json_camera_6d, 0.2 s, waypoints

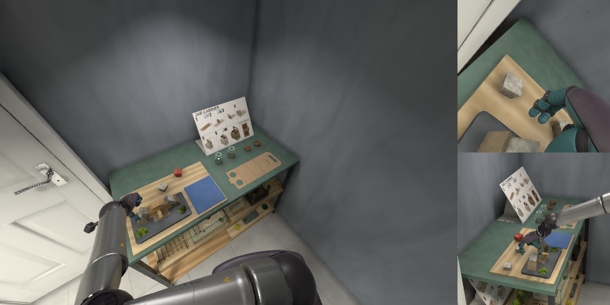R -423 266 764, 13 63 77, -55 -60 58, 71, tips 15 4 125, 24 90 126, 7 90 125, -10 40 62, -22 40 55. Camera 839, 0 -71 -71
{"arm": {"position": [-0.423, 0.266, 0.764], "rotation": [-0.829, 0.493, -0.266, -0.545, -0.603, 0.582], "gripper": 0.071, "thumb": [0.015, 0.004, 0.125], "index": [0.024, 0.090, 0.126], "middle": [0.007, 0.090, 0.125], "ring": [-0.010, 0.040, 0.062], "little": [-0.022, 0.040, 0.055]}}

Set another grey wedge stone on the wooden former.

{"arm": {"position": [-0.446, 0.238, 0.758], "rotation": [-0.822, 0.443, -0.358, -0.567, -0.580, 0.585], "gripper": 0.071, "thumb": [0.015, 0.004, 0.125], "index": [0.024, 0.091, 0.125], "middle": [0.007, 0.090, 0.125], "ring": [-0.010, 0.040, 0.064], "little": [-0.021, 0.039, 0.058]}}
